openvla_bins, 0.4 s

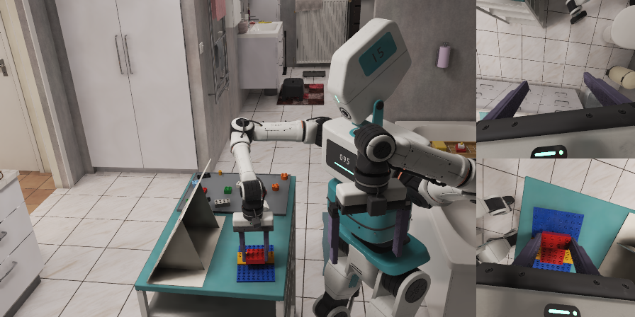R 57 331 1509, 6 90 44, -100 4 6, 62. L 273 202 961, 6 90 44, 99 -10 7, 128. Base. Camera 1016, -6 -90 -44

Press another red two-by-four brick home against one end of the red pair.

128 133 130 128 128 128 105 128 128 128 128 128 128 255 128 128 128
